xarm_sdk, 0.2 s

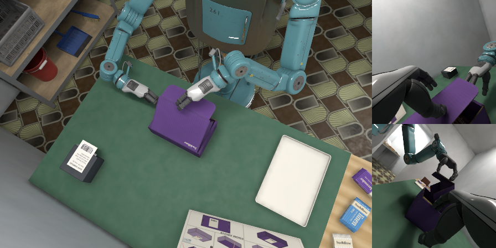R 517 -159 921, 10 52 -85, 14 84 53, 73, tips 15 4 124, 21 91 126, 4 93 125. L 504 -3 1055, 23 -44 -87, -87 30 -39, 49, tips 15 -15 124, 21 -79 125, 4 -79 125. Base. Camera 790 201 1847, -25 -20 -95, -41 91 -8
right.set_servo_cartesian([517.2, -159.5, 921.3, 148.2, 0.5, 170.1])
right.set_gripper_position(645)
right.move_thumb(15.5, 4.2, 124.4)
right.move_index(21.2, 91.0, 125.6)
right.move_middle(4.2, 93.0, 125.0)
left.set_servo_cartesian([503.6, -3.2, 1054.6, -155.9, -18.5, -117.4])
left.set_gripper_position(437)
left.move_thumb(15.2, -14.6, 124.5)
left.move_index(20.9, -78.9, 125.3)
left.move_middle(4.2, -78.9, 125.3)
base.move(0.0, 0.0, 0.0)

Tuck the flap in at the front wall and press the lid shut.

right.set_servo_cartesian([516.6, -158.6, 910.9, 150.3, 0.0, 170.2])
right.set_gripper_position(503)
right.move_thumb(15.4, 3.7, 124.3)
right.move_index(21.2, 86.5, 125.4)
right.move_middle(4.1, 84.3, 126.5)
left.set_servo_cartesian([508.2, -2.5, 1040.6, -155.3, -18.3, -117.5])
left.set_gripper_position(446)
left.move_thumb(14.9, -13.6, 124.5)
left.move_index(20.9, -78.7, 125.3)
left.move_middle(4.3, -79.1, 125.3)
base.move(0.1, -0.1, 0.0)
